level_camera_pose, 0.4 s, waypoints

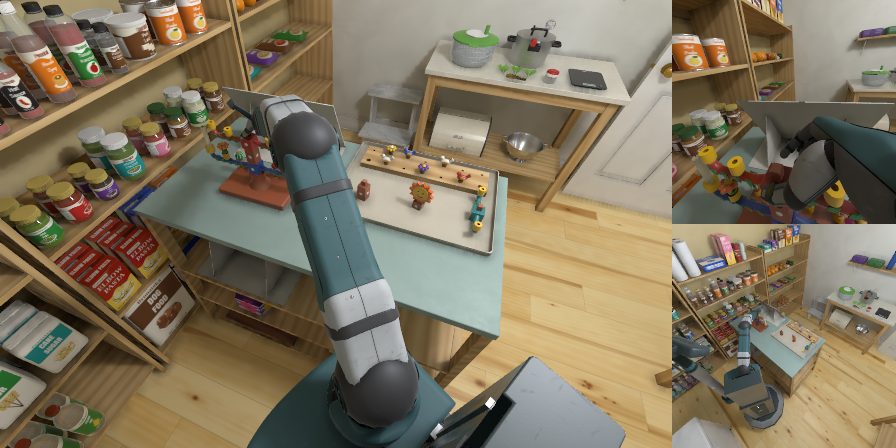R -270 535 854, -66 70 27, 38 0 93, 29, tips 16 16 124, 15 75 125, 7 45 69. Base. Head -40 49. Camera 776, 0 75 66, 100 0 0
R433634463434570527538500593029t500500500i500500500m500500500 B500500500 E500500

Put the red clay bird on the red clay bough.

R433631463434570527537499593029t500501500i500501500m499500505
